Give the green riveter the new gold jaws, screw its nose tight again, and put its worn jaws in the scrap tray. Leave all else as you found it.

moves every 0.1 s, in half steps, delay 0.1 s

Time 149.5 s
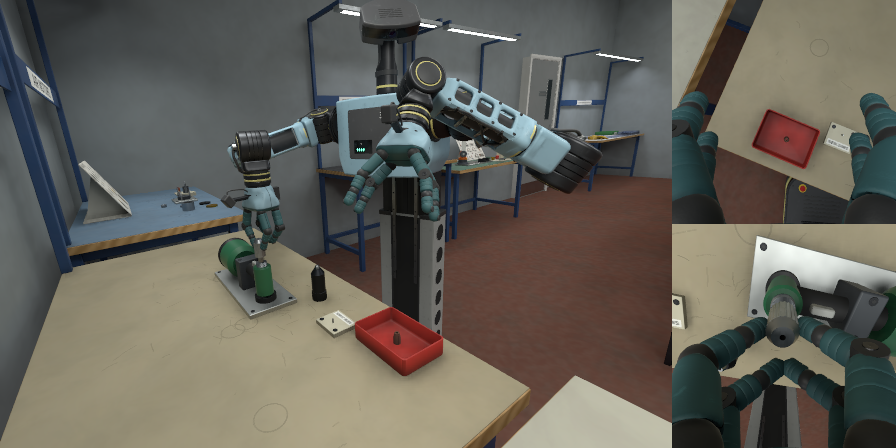C517 R452562436500600500427500568017t518483631i519516631m481506627r481494627e429515509 L518531378469583454418500557112t519566631i519434631m481434631r481566631e602522408

Rt500513495i500480491m500491495r500509495
R499498506500496500500t500505498i500491497m500496498r500504498
R499498506500492500500t500499500i500501500m500501500r500499500
R499500506498484500500t500497500i500503500m500503500r500497500
R497500507498468500500t500496500i500505500m500505500r500495500
R494500508500446500500t500496500i500506500m500510502r500490502
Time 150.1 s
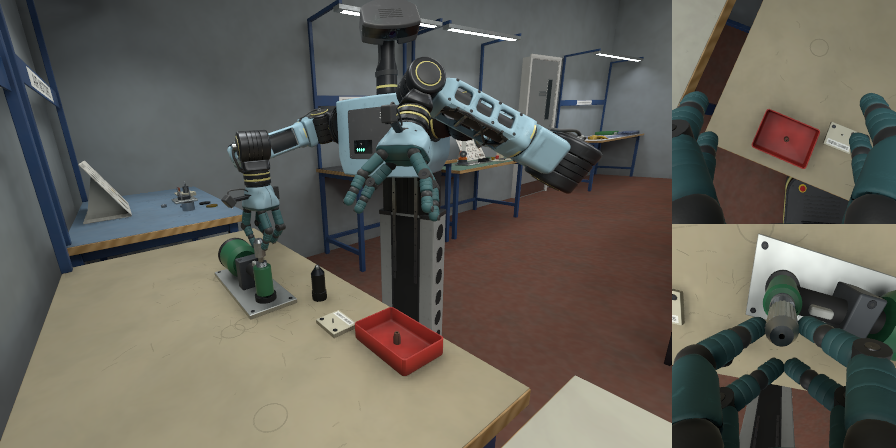C517 R452562437500600500423500563023t518479631i519518631m481508627r481492627e429515510 L518531378469583454418500557112t519566631i519434631m481434631r481566631e602522408

R486498509500414500500i500504500m500511503r500489503
R481498508500386500500t501500500i500502500m500510503r500490503
R479498505500368500500t500501500m500507502e492484508
R478498503500362500500r500496501e494482501
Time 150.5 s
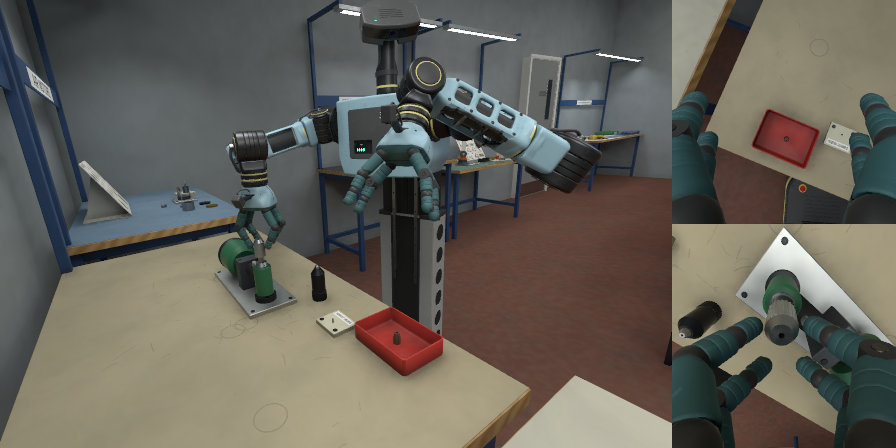C517 R450562438500600500401500515030t519477631i519523631m481519630r481481630e428515511 L518531378469583454418500557112t519566631i519434631m481434631r481566631e602522408

R479500497500360500500e497482497
R482498492500360500500
R483500490500360500500m500501500
R486498485500360500500r500499500
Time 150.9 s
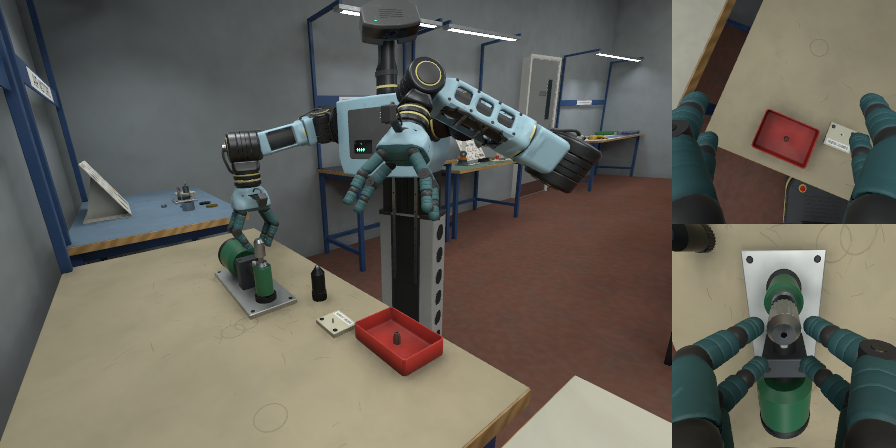C517 R446563437500600500417500444029t518477631i519523631m481522631r481478631e427512512 L518531378469583454418500557112t519566631i519434631m481434631r481566631e602522408

R490498482500360500500
R495498481500360500500e508488482
R499500480500360500500e510486479
R504500481500360500500e510484479
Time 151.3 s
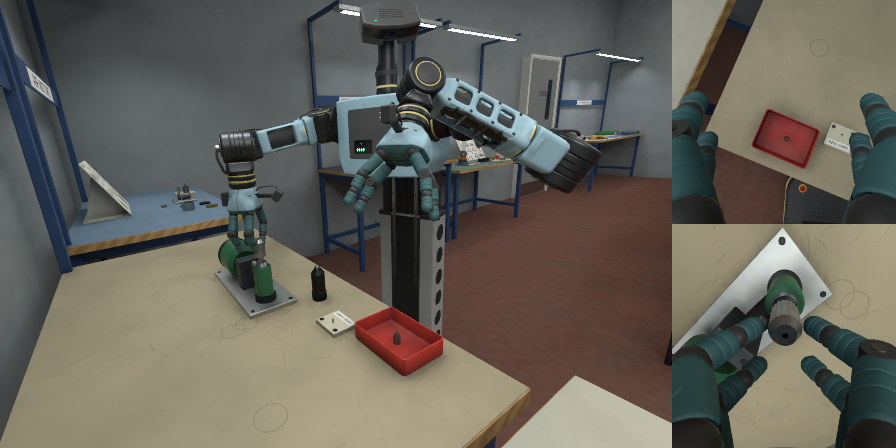C517 R444563433500600500498500400029t518477631i519523631m481522631r481478631e428510509 L518531378469583454418500557112t519566631i519434631m481434631r481566631e602522408

R508498482498360500500
R513498485498362500500
R516498488500362500500
R521498491500360500500
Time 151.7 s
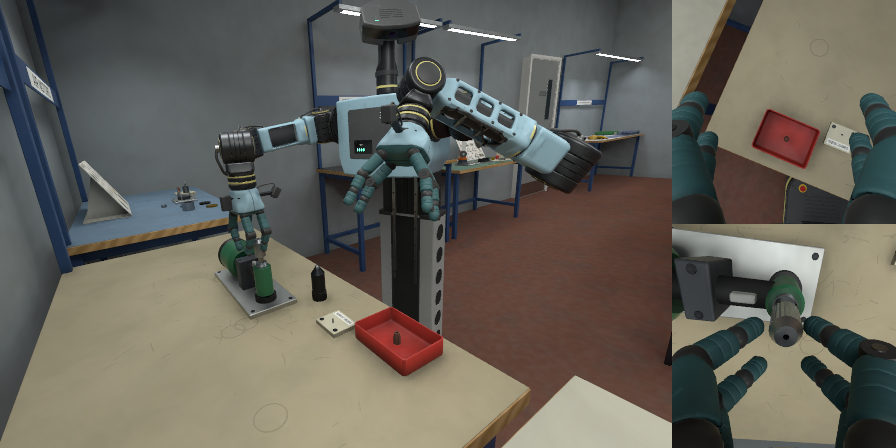C517 R445562430500600500566500425029t518477631i519523631m481522631r481477631e430508506 L518531378469583454418500557112t519566631i519434631m481434631r481566631e602522408

R521498495500360500500
R522498499498360500500e504490491
R524500505498360500500
R523500509498360500500
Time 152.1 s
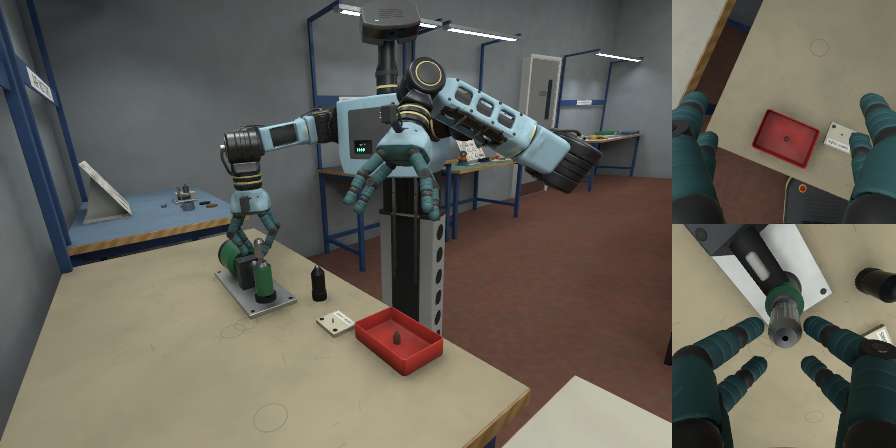C517 R449562429500600500600500510029t518477631i519523631m481522631r481477631e431507503 L518531378469583454418500557112t519566631i519434631m481434631r481566631e602522408

R520498514500360500500
R516498517500362500500
R513498520500362500500e494490508
R509500522500368500500
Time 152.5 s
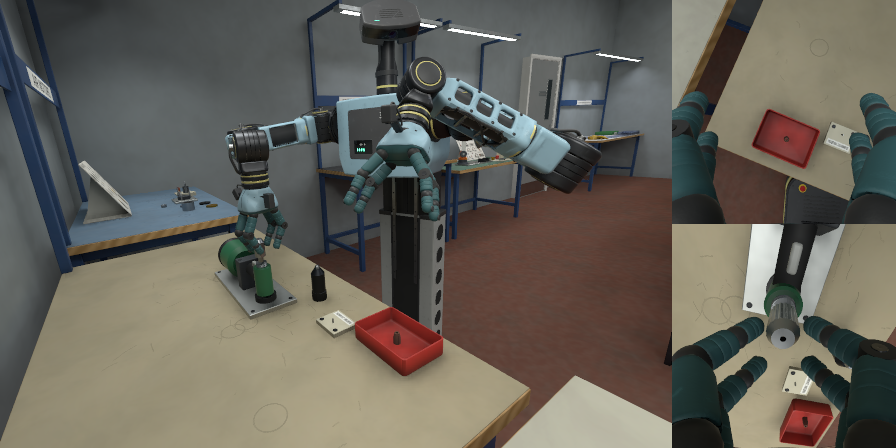C517 R453562431500600500559500581029t518477631i519523631m481522631r481477631e431507504 L518531378469583454418500557112t519566631i519434631m481434631r481566631e602522408

R506498517500408500500
R503500512500452500500
hold
hold
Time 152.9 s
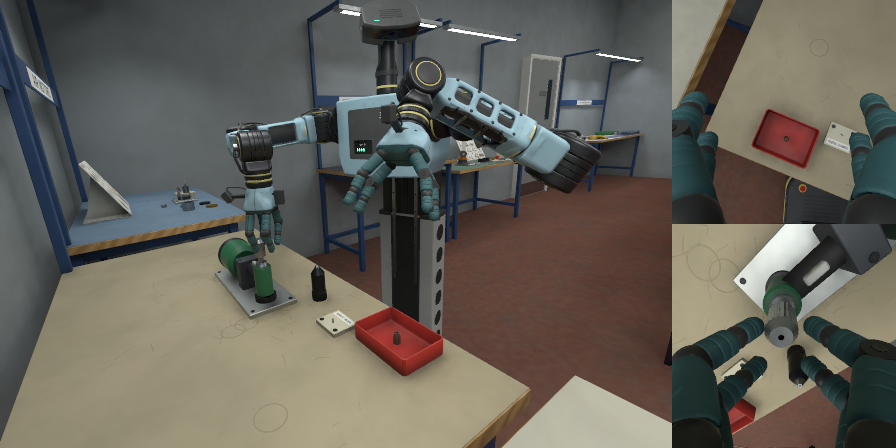C517 R454562433500600500511500599029t518477631i519523631m481522631r481477631e429505506 L518531378469583454418500557112t519566631i519434631m481434631r481566631e602522408

R500498502
Rt500505500i500495500m500495500r500505500
Rm500491500
R500498502500502500500t500505500i500495500m500496500
R500500502500504500500t500499500i500494500m500496500r500504500
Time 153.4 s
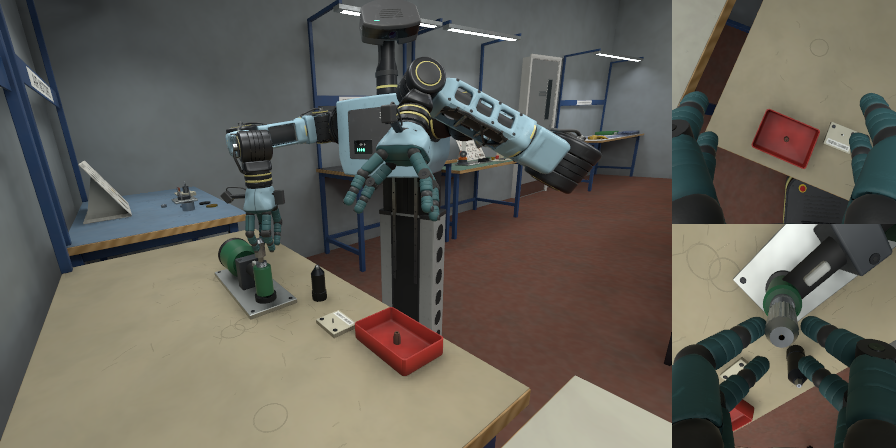C517 R454562433500600500511500599025t518480631i519521631m481520631r481480631e429505506 L518531378469583454418500557112t519566631i519434631m481434631r481566631e602522408

Rm500497500r500504500
R500500502500506500500i500500499r500504500
R498500500500512500500t500513495i500484493m500486494r500514494
R500500498500528500500t500524490i500469483m500472484r500528484
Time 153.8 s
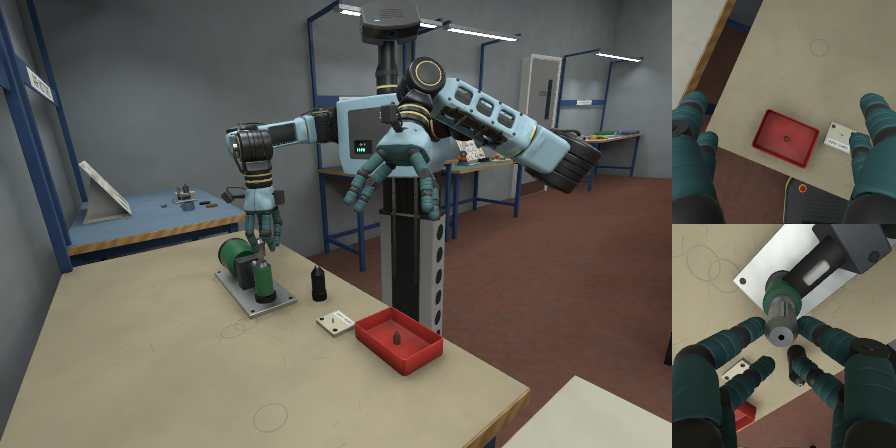C517 R454562433500600500513500599022t518479631i519517632m481514631r481485631e430505506 L518531379469583454418500557112t519566631i519434631m481434631r481566631e602522408

R497498495500550500500t500530485i500460473m500465475r500535475
R496498491500584500500t500528486i500460473m500473480r500527480
R491498488498614500500
R487498487498632500500t501526487i500461475m500474482r500526482e507502488
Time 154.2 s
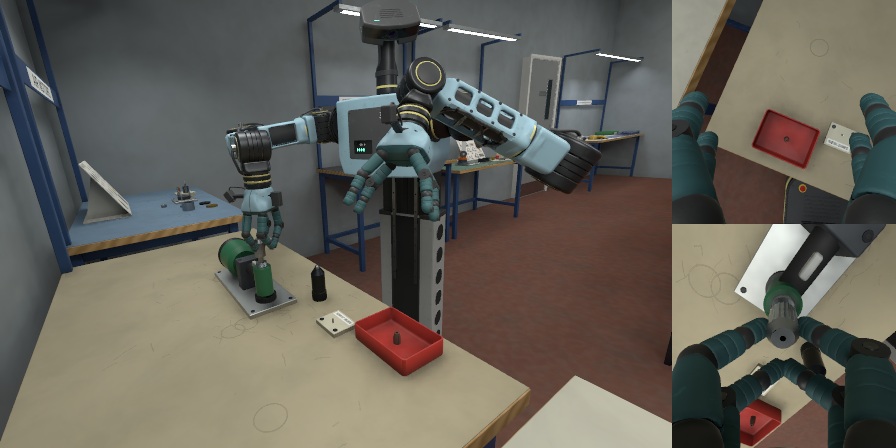C517 R453563431500600500540500592016t518483630i519516631m481504627r481495627e430506505 L518531378469583454418500557112t519566631i519434631m481434631r481566631e602522408

R481498490500640500500i500462475m500475482r500525483e506500490
R478498493500642500500e504500493
R477498497500642500500t500525488i500462476m500476483
R476498503500642502500
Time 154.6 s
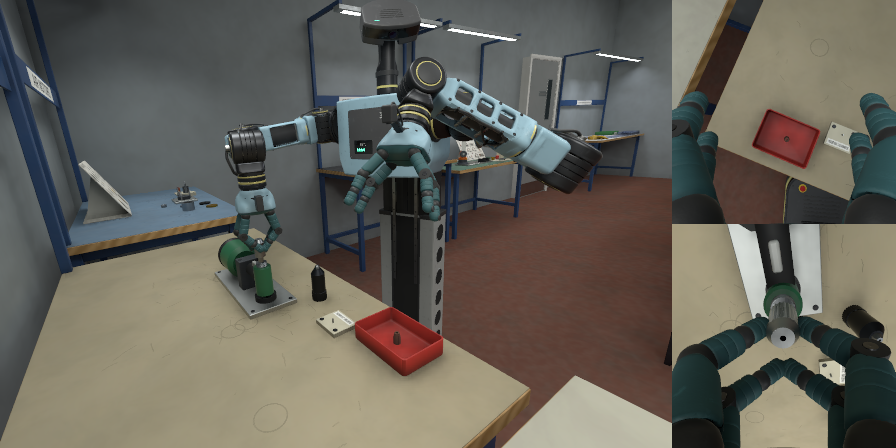C517 R451563429500600500594500534016t519483630i519516631m481504627r481495627e431507503 L518531378469583454418500557112t519566631i519434631m481434631r481566631e602522408

R475498508500642500500t500524488i500463477r500524484
R476498514500642500500m500476484
R479498517500642500500r500523484e493504512
R483498523500642502500m500477484e490502519
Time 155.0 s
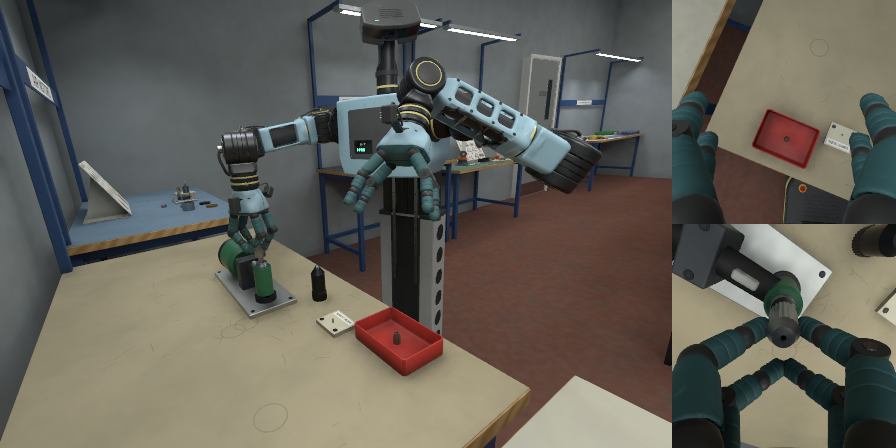C517 R447563429501600500587499450016t519483630i519516631m481504627r481495627e431508504 L518531378469583454418500557112t519566631i519434631m481434631r481566631e602522408

R487498525500642502500e490504519
R492498527500640500500e490506519
R496498528500640500500
R500498529500642500500
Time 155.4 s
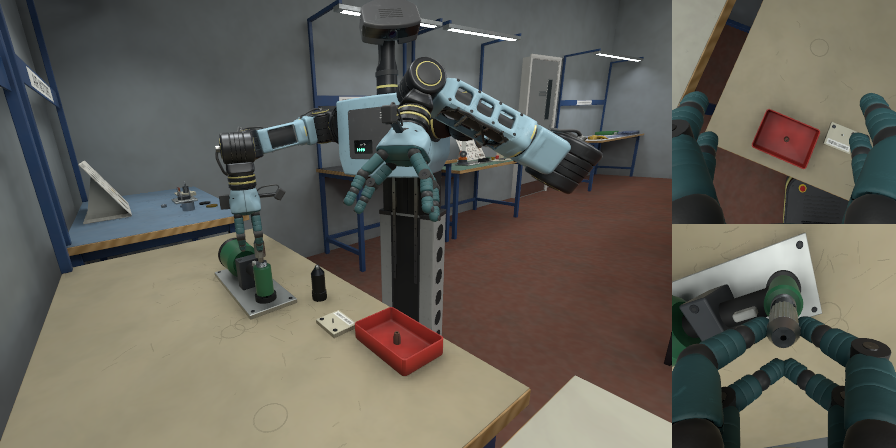C517 R445563432500600500519500402016t519483630i519516631m481505627r481495627e429509508 L518531378469583454418500557112t519566631i519434631m481434631r481566631e602522408

R504498526500634500500
R505498519500594498500
R503498514500548498500
R500498508
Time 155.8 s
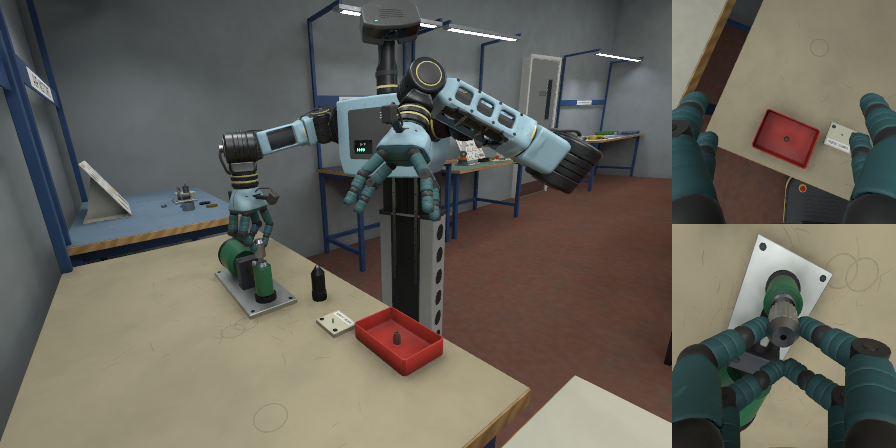C517 R445563435499600500450499414016t519483630i519516631m481505627r481495627e428511511 L518531378469583454418500557112t519566631i519434631m481434631r481566631e602522408

hold
hold
R499498506502502500500
R500498508502514500500
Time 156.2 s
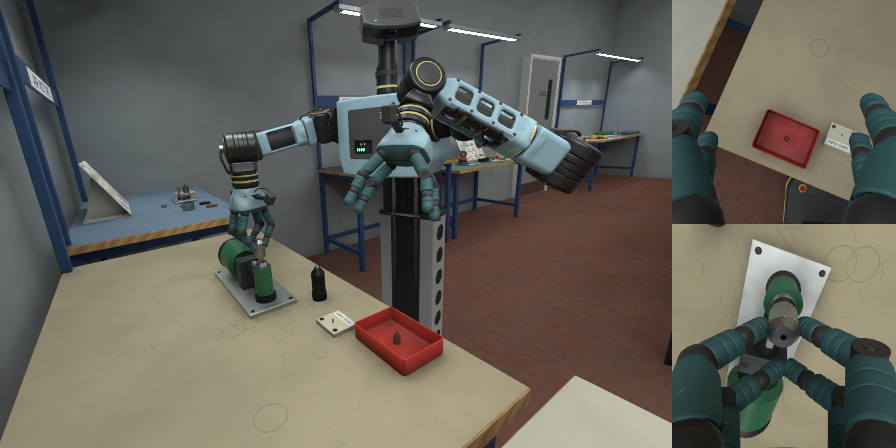C517 R445563436500600499439499421016t519483630i519516631m481505627r481495627e428512511 L518531378469583454418500557112t519566631i519434631m481434631r481566631e602522408

R502498510500526500500
R502498510500536500500e499498502
R505498511500540500500e499498502
R505498511500542500500e500496498
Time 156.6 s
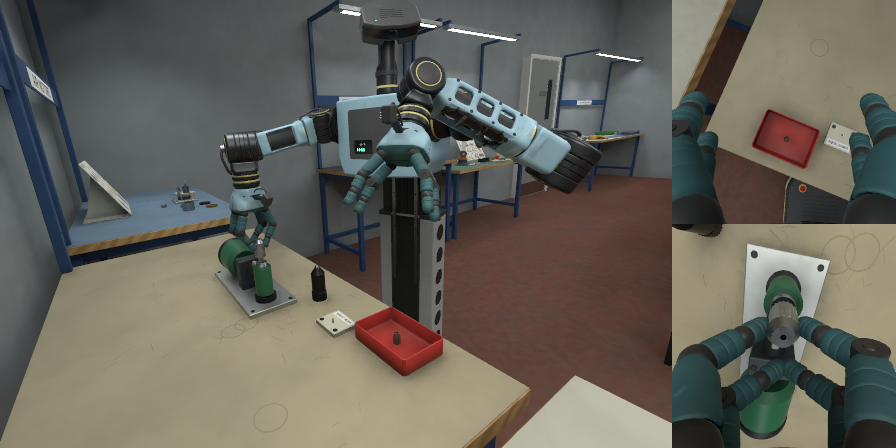C517 R446563436500600500429500429016t519483630i519516631m481505627r481495627e427512511 L518531378469583454418500557112t519566631i519434631m481434631r481566631e602522408

R504498509500542500500e500504502
R504498509500542500500e500504502
R504498509500542500500
R506498509500542500500t500524489i501462476
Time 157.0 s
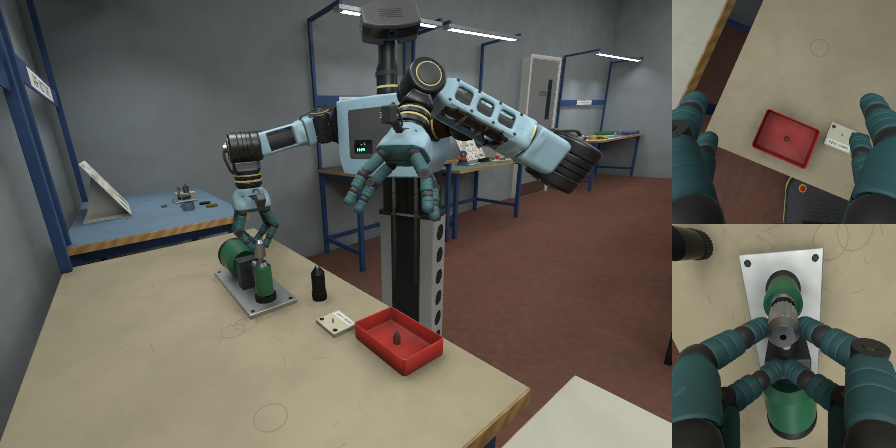C517 R447563437499600500412499452016t518483630i519516631m481505627r481495627e427512512 L518531378469583454418500557112t519566631i519434631m481434631r481566631e602522408

R506498509500542498500
R506498509500542498500
R506498507500540500500
R506498507500532500500i501463477r500523485
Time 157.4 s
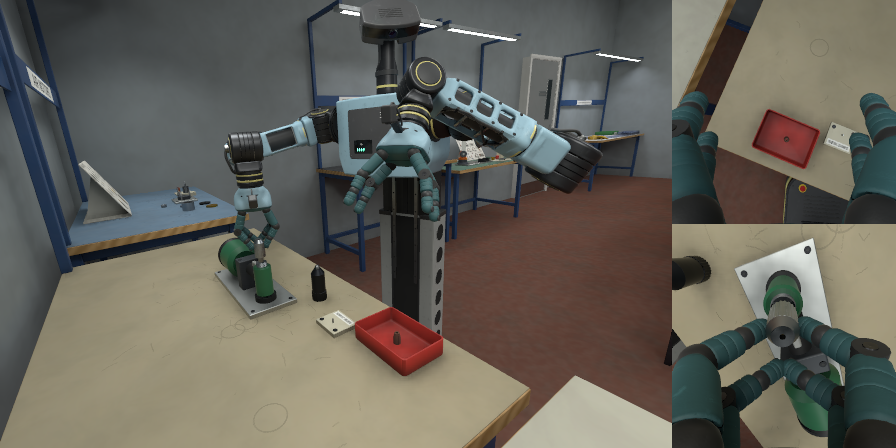C517 R448563438500600500404500473016t517483630i519516631m481505627r481495627e427513512 L518531378469583454418500557112t519566631i519434631m481434631r481566631e602522408

R505498503500524500500
R504498501500518500500
R504498499500516500500t501523489m500478485r500522485
R504498499500514500500
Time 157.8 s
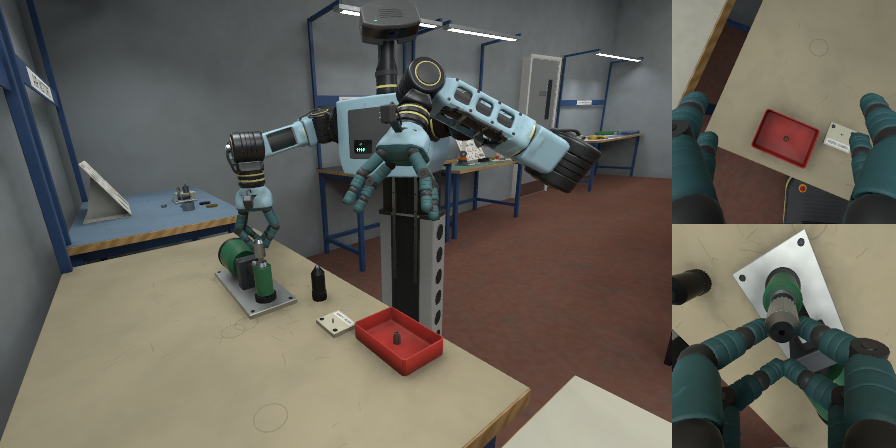C517 R448563439500600500400500490015t518483630i519515631m481505627r481495627e428513512 L518531379469583454418500557112t519566631i519434631m481434631r481566631e602522408

R502498500500512500500t501522490i500465478m500478486r500522486
R502498500
R502498500498506500500
hold
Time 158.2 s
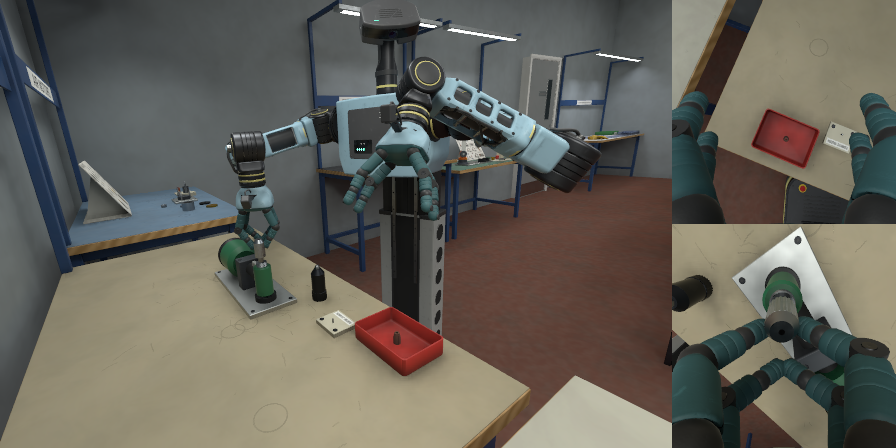C517 R449563439500600501400500497015t517483630i519515631m481505627r481495627e428514512 L518531379469583454418500557112t519566631i519434631m481434631r481566631e602522408

hold
hold
R500498498500494500500t501517493i500473485m500483490r500516490
R500498498500488500500t500506498i500490496m500494497r500506497
R498498499500482500500t500499500i500501500m500501500r500499500
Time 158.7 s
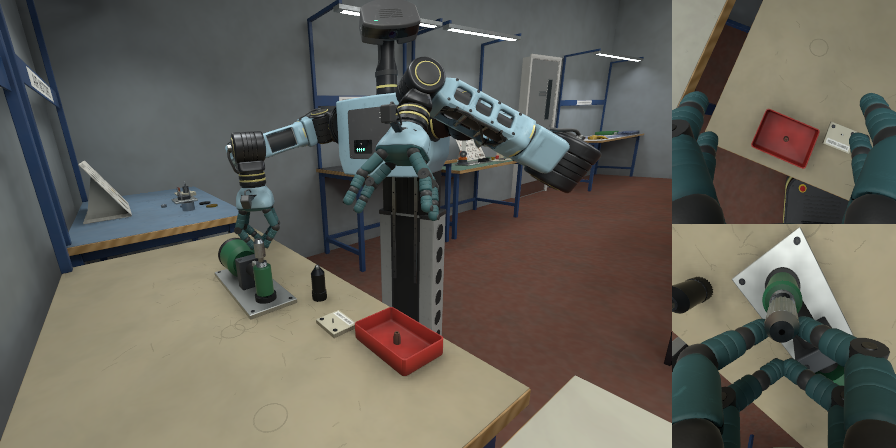C517 R449563439500600500400500497015t517483630i519515631m481505627r481494627e428514512 L518531379469583454418500557112t519566631i519434631m481434631r481566631e602522408

R498498499500482498500t500497500i500503500m500503500r500497500
R498498500500484498500t500495500i500504500m500505500r500496500
R500500500500488500500t501489500i500511500m500515502r500486502
R500500502m500516503r500484503
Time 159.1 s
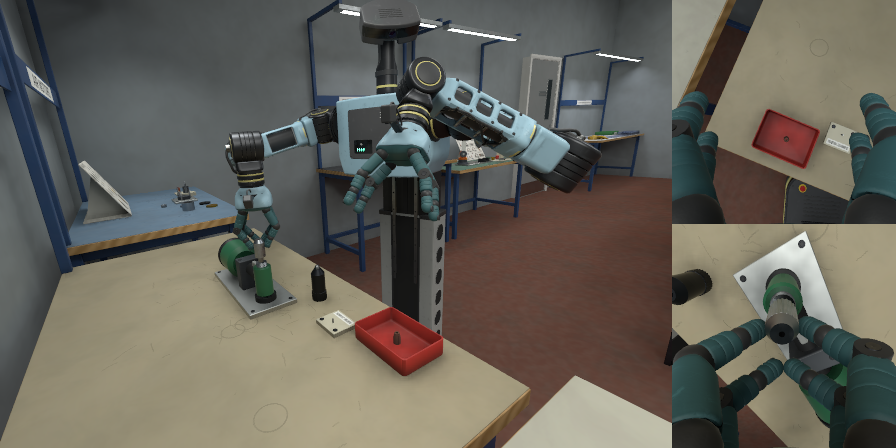C517 R448563438500600500401500487023t517479631i519518631m481508627r481491627e428514512 L518531378469583454418500557112t519566631i519434631m481434631r481566631e602522408

Rt501497500i500506500m500514503r500486503
Rm500509502
Rr500495501
hold
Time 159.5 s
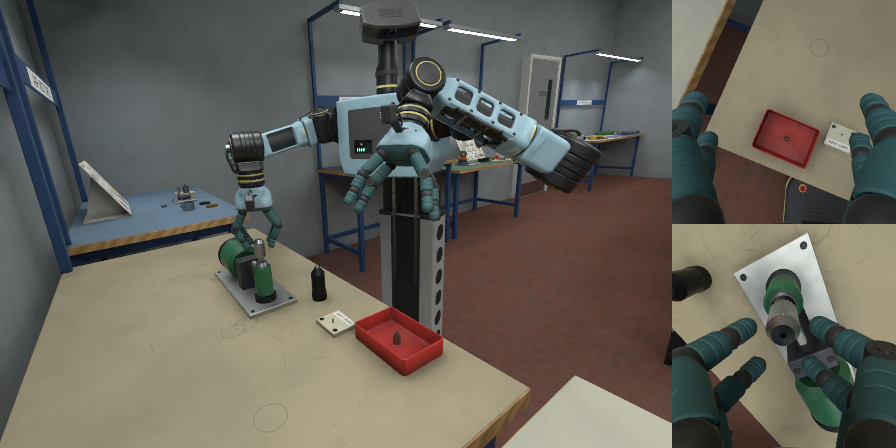C517 R448563438500600500401500484038t518472631i519527631m481524630r481476630e428514512 L518531378469583454418500557112t519566631i519434631m481434631r481566631e602522408

R501496504t501499500i500501500m500503500r500497500
R501486504
R501472504498496500500
R500460502498482500500
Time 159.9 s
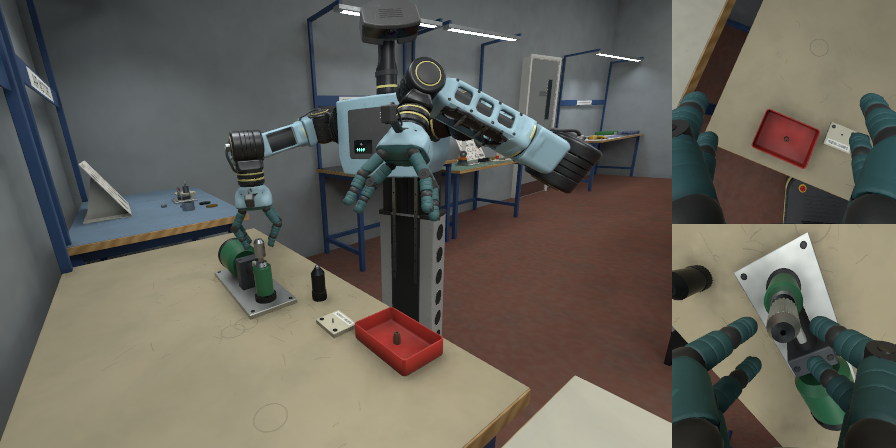C517 R448562438500600500401500484039t519472631i519527631m481528631r481472631e428513512 L518531378469583454418500557112t519566631i519434631m481434631r481566631e602522408

R500450502500460500500e497472495
R509452502500426500500e498472492
R518458500500398500500e501472487
R533468501500380500500
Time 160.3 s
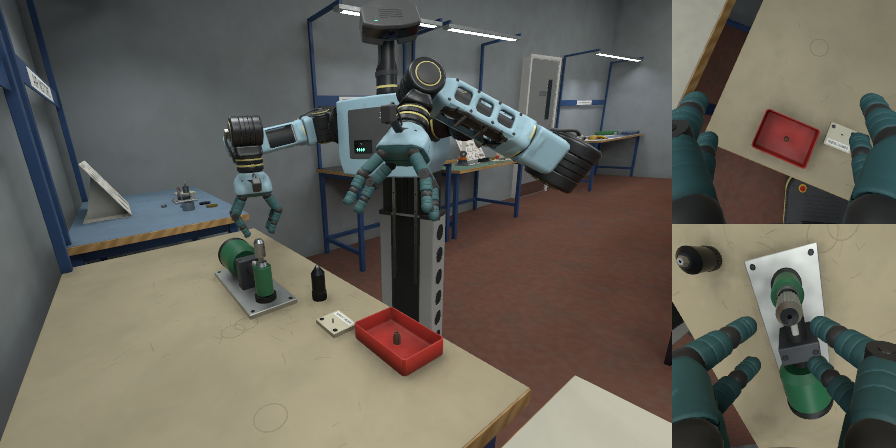C517 R449554438500600499410500456039t519472631i519528631m481528631r481472631e427509511 L518531378469583454418500557112t519566631i519434631m481434631r481566631e602522408

R541476499500372500500
R545486500500370500500
R547492497500370500500
R547496497500368500500
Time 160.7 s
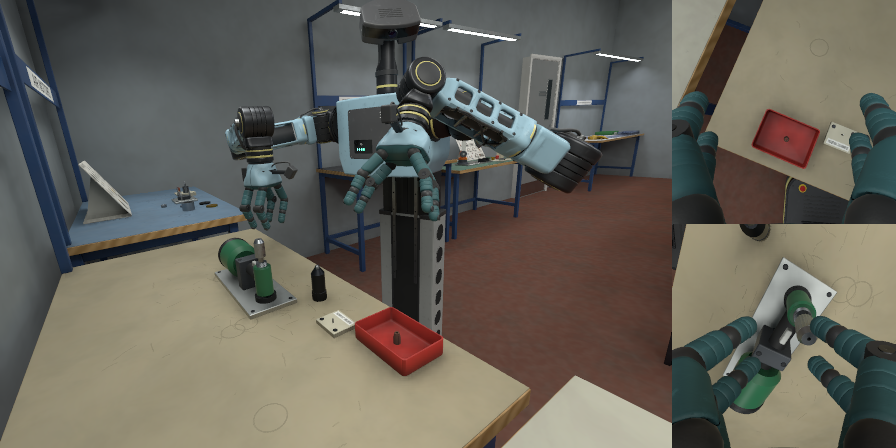C517 R455550438500600499457499410039t519472631i519528631m481528631r481472631e428507509 L518531378469583454418500557112t519566631i519434631m481434631r481566631e602522408

R549498497500368500500e512492479
R549498499500368500500e512490479
R549498499500370500500e513488476
R547500499500370500500
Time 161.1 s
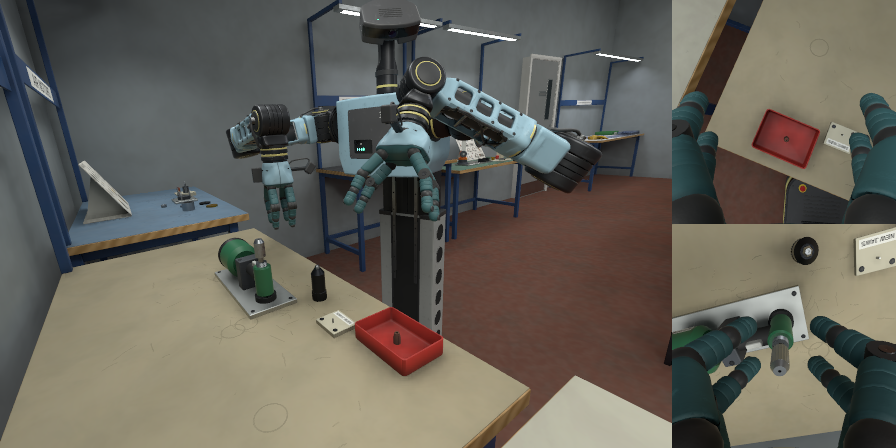C517 R464550437500600499544499410039t519472631i519528631m481528631r481472631e430506505 L518531378469583454418500557112t519566631i519434631m481434631r481566631e602522408

R547502499500370500500
R547506499500368500500
R547510499500368500500
R545516498500368500500
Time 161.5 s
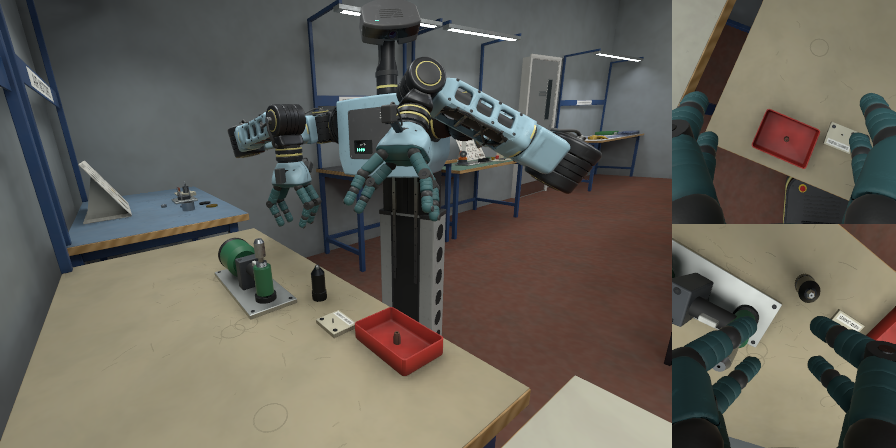C517 R472550436500600500595500469039t519472631i519528631m481528631r481472631e432505502 L518531378469583454418500557112t519566631i519434631m481434631r481566631e602522408

R541522499500370500500e514502482
R535530500498370500500e513504485
R527536500498370500500e510506489
R519540502498370500500e508512492
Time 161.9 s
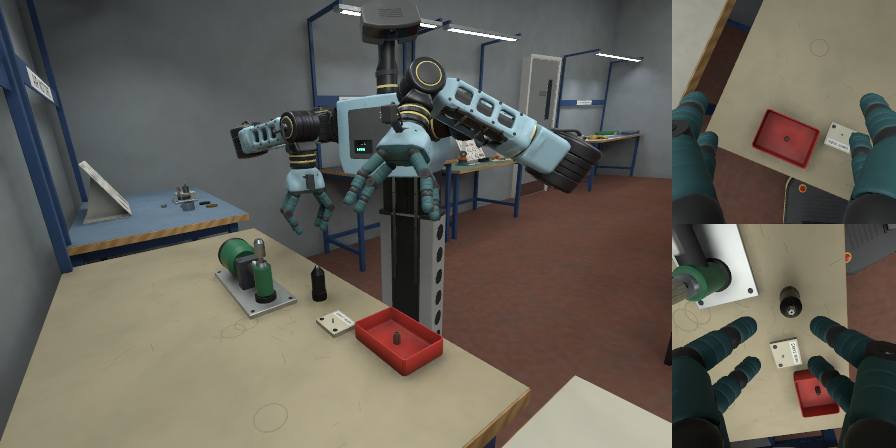C517 R479554435500600500593500537039t519472631i519528631m481528631r481472631e435506498 L518531378469583454418500557112t519566631i519434631m481434631r481566631e602522408

R511542502500374500500e505514497
R507540503500386500500e502508500
R503534503500402500500e502508500
R501524504498428500500
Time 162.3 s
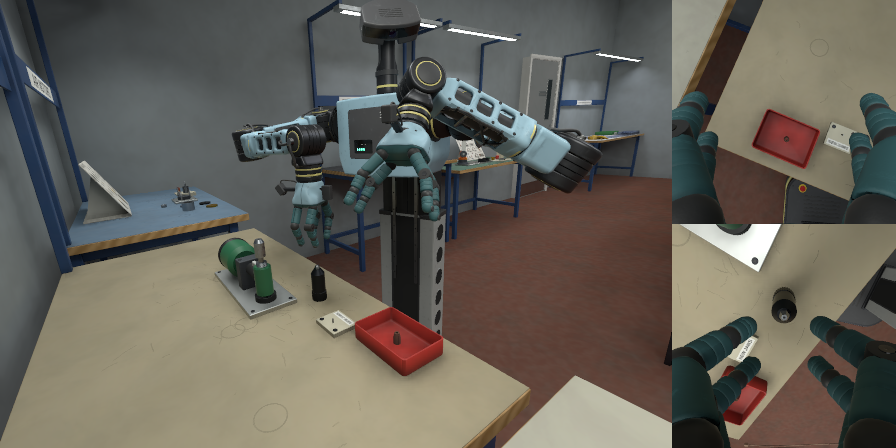C517 R482562435500600500535500594039t519472631i519528631m481528631r481472631e436508497 L518531378469583454418500557112t519566631i519434631m481434631r481566631e602522408

R500516502498450500500
R500508502498474500500
R500504502500488500500
hold
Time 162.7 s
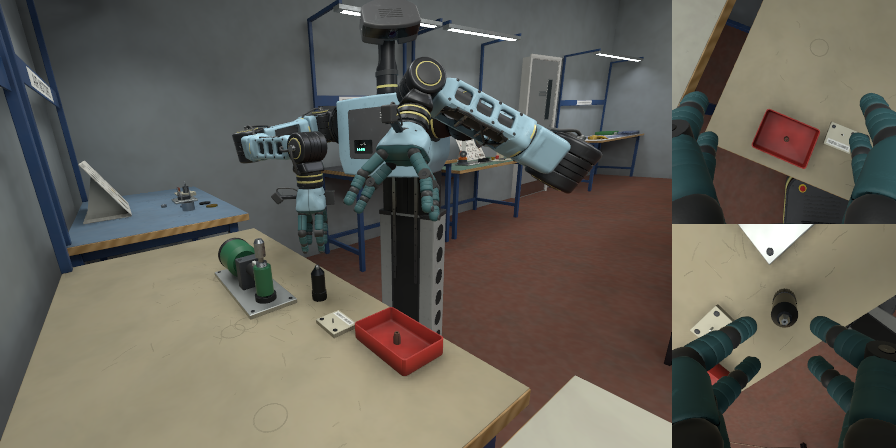C517 R482565435500600500508500600039t519472631i519528631m481528631r481472631e436508497 L518531378469583454418500557112t519566631i519434631m481434631r481566631e602522408

hold
R499498504
R499500504t500504500i500496500m500496500r500504500
R499508504t500506499i500489498m500490498r500510499
R501522504t500503500i500497500m500496500r500503500
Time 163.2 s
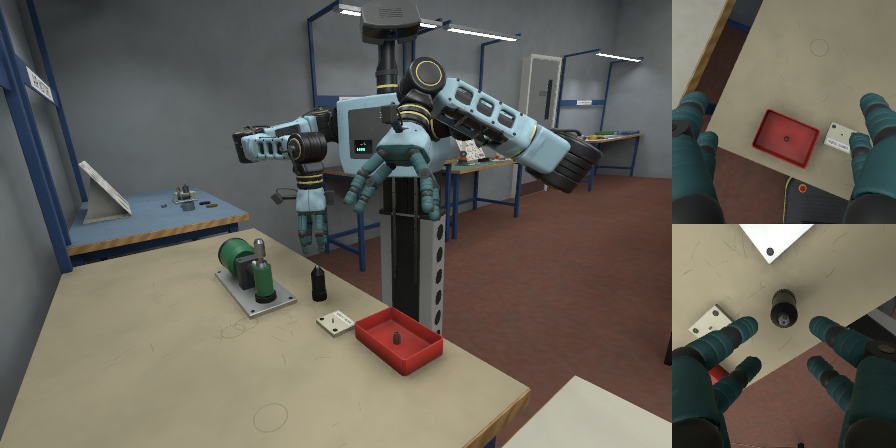C517 R482565435500600500506500600038t519473631i519527631m481528631r481472631e436509497 L518531378469583454418500557112t519566631i519434631m481434631r481566631e602522408

R501542504t500508498i500487496m500487497r500513497
R500562502t500499501i500503501m500502501r500498501
R499576502r500497501
R499584504
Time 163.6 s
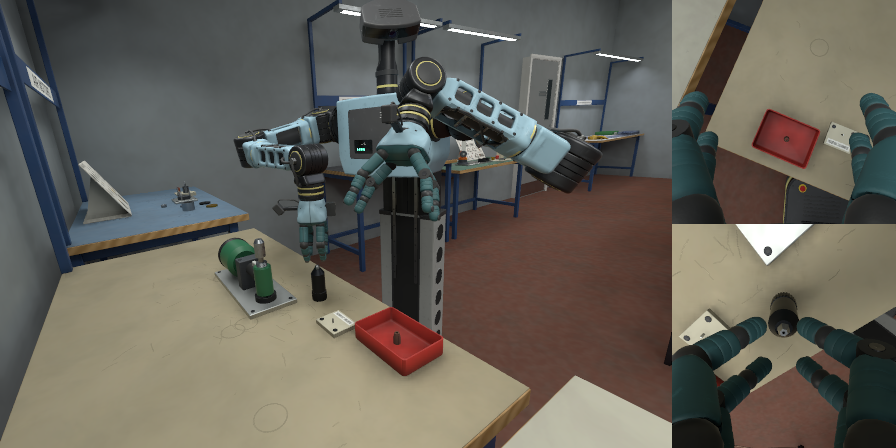C517 R482573435500600500506500600025t519478630i519519630m481520630r481480630e437512497 L518531378469583454418500557112t519566631i519434631m481434631r481566631e602522408

R501586504498500499500
R501582504
R500568502
R500554502
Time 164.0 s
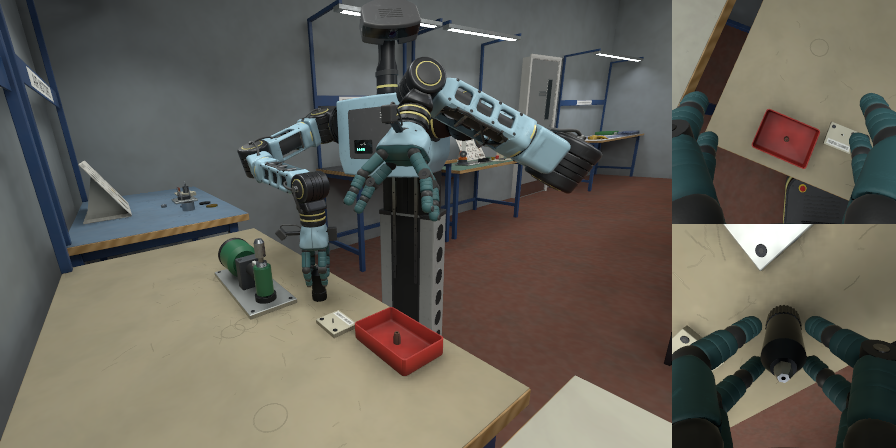C517 R482588435500600500506500600032t519476631i519524631m481524631r481476631e439518498 L518531378469583454418500557112t519566631i519434631m481434631r481566631e602522408

R499540502
R499528504
R499516504
hold
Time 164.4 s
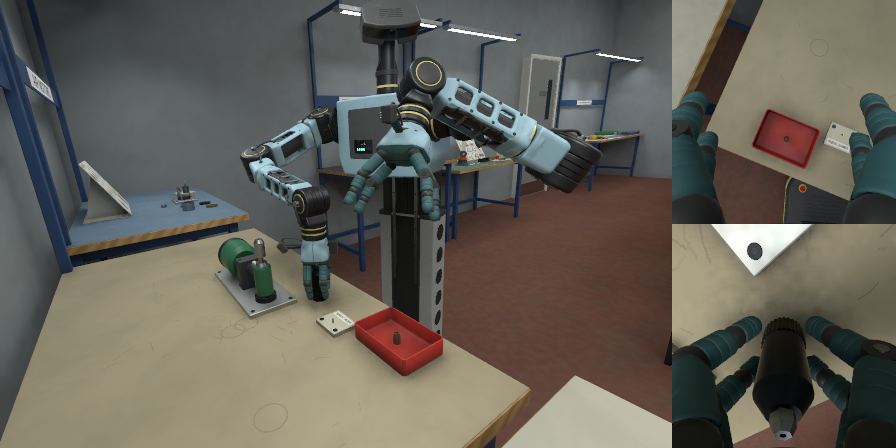C517 R482595435500600500506500600032t519476631i519524631m481524631r481476631e440522498 L518531378469583454418500557112t519566631i519434631m481434631r481566631e602522408

hold
R500500502
hold
Rt500505500i500495500m500495500r500505500
hold
Rt500505500i500495500m500495500
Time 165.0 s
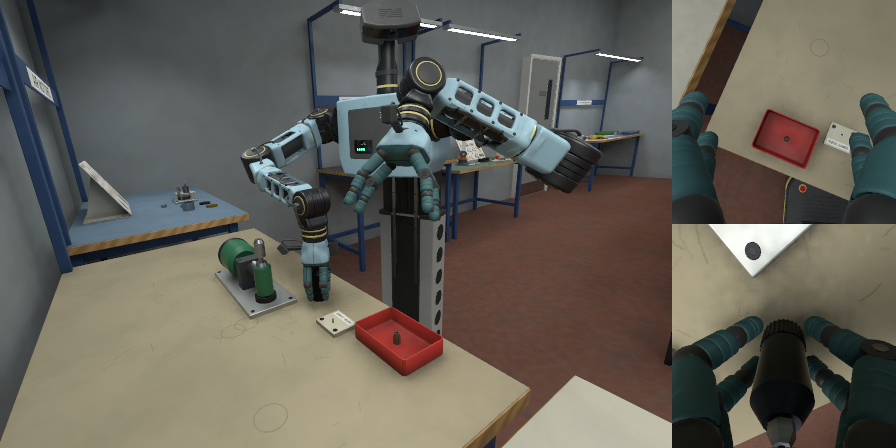C517 R482596435500600499506500600028t519478631i519522631m481522631r481478631e441523498 L518531378469583454418500557112t519566631i519434631m481434631r481566631e602522408

Rt500505500i500495500m500495500r500505500
Rt500505500i500495500m500495500
Rt500505500i500495500m500495500r500504500
Rt499500500i500494500m500495500r500499500
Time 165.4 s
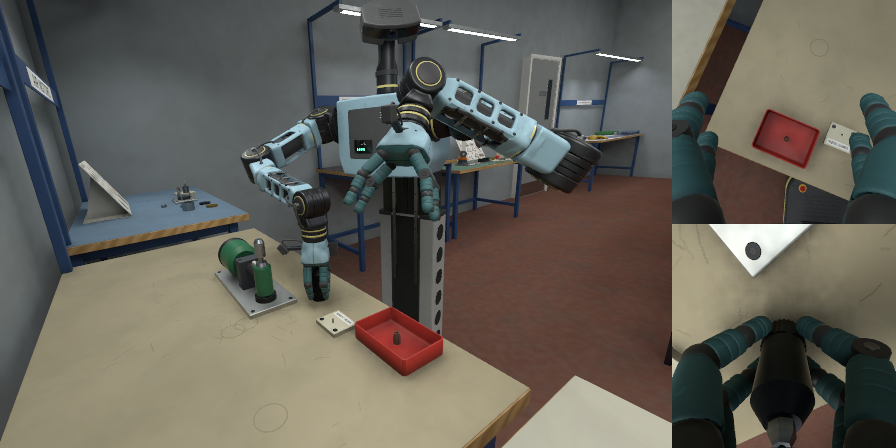C517 R482596435500600499506501600016t519484631i519516631m481516631r481483631e441523498 L518531378469583454418500557112t519566631i519434631m481434631r481566631e602522408

Rt500504498i500493497m500494498r500507498
Rt500509496i500486494m500487494r500514495
Rt500514494i500481491m500481491r500520491
R500496502i500483492m500483492
R500484502
R500470502t499506498i500489496m500489496r500511496
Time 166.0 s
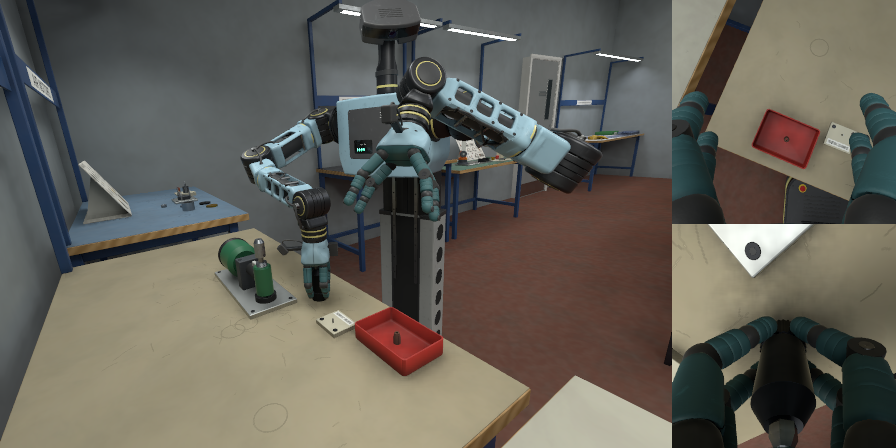C517 R482596435500600500506500600009t519487630i519513630m481513630r481486630e441523498 L518531378469583454418500557112t519566631i519434631m481434631r481566631e602522408

R499444502i500489495
R499420502e485460497
R500396502t499508497i500487494m500487494r500514494
R501380504t499509496i500485493m500485493r500516493
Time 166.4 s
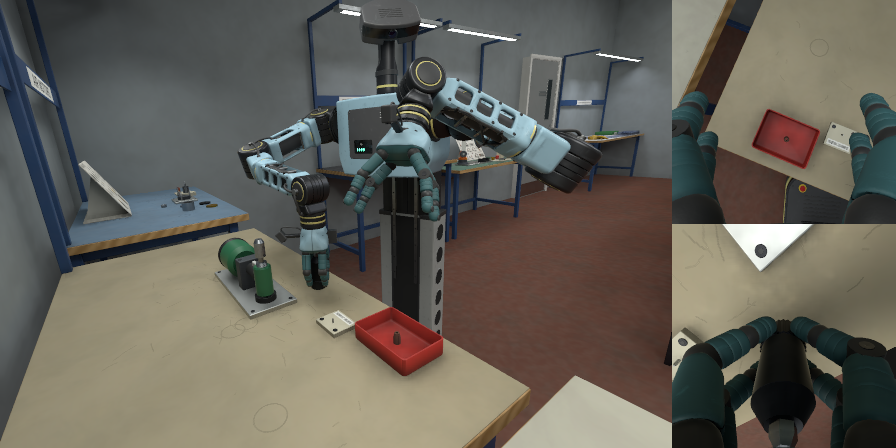C517 R482586435500600499506501600010t519487630i519513630m481513630r481485630e439519498 L518531378469583454418500557112t519566631i519434631m481434631r481566631e602522408

R499372504t499510496i500484492m500483492r500517492
R495370503
R482372502
R465378500502502500500
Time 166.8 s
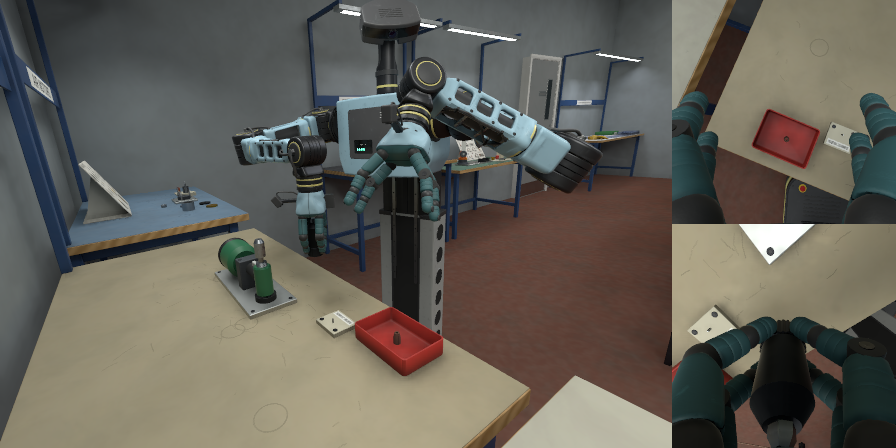C517 R481564435501600499506501600009t519487630i519512630m481513630r481486630e436510498 L518531378469583454418500557112t519566631i519434631m481434631r481566631e602522408

R436400498
R409428496
R387460498e473476535
R380484497e475482535
